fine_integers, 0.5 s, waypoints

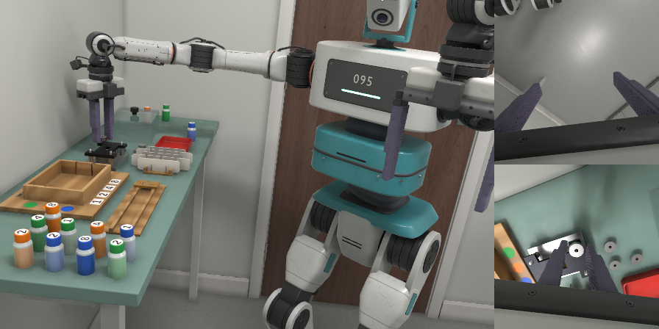R 453 -619 64, 0 0 -100, -98 -20 0, 33. L 445 294 229, 0 0 -100, 0 100 0, 128. Base. Camera 1091 481 457, -71 -61 -34, -67 74 9
45295,-61862,6431,24349,-19830,-62,3310,44525,29374,22933,2,31410,4,12800,0,0,0

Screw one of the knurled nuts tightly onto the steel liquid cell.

45328,-61837,6426,31242,-2884,-54,3309,44525,29376,22928,2,31410,5,12800,1,-2,-3
